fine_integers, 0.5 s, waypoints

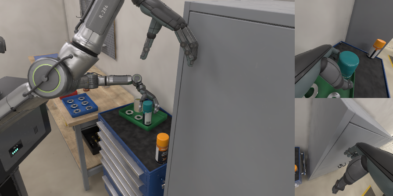R 710 13 694, 0 0 -100, 100 0 0, 114, tips 18 -13 147, 25 124 148, 5 125 149, -15 125 145, -33 123 122. L 564 616 116, 1 -71 -70, -100 0 0, 84, tips 17 -5 148, 25 -106 150, 4 -106 149, -15 -106 144, -33 -115 126. Camera 756 -586 883, -14 86 -48, 98 18 3
71031,1263,69436,-22215,-22214,52,11420,1774,-1266,14698,2510,12408,14843,469,12464,14913,-1493,12508,14473,-3343,12295,12239,56432,61627,11643,17592,-17542,7408,8354,1736,-466,14823,2481,-10591,14958,417,-10609,14938,-1477,-10572,14437,-3261,-11493,12648

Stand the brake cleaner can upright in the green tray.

70986,1247,69413,-22212,-22209,56,11420,1774,-1264,14699,2510,12407,14843,469,12464,14914,-1494,12507,14473,-3343,12294,12239,56405,61701,15644,17475,-17511,7443,9557,1735,123,14820,2483,-11210,14955,438,-11230,14932,-1479,-11308,14428,-3305,-12002,12456
